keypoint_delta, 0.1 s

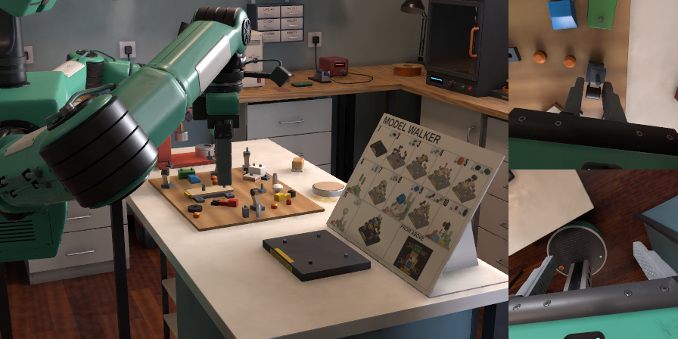R -51 314 1086, 0 100 0, 7 0 -100, 110. L -107 576 2032, 0 100 0, -14 0 99, 26. Base. Camera 1425, 0 28 96, 100 1 0

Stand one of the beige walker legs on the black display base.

R500500500500500500500500500 L500500500504500474496500526 B500500500
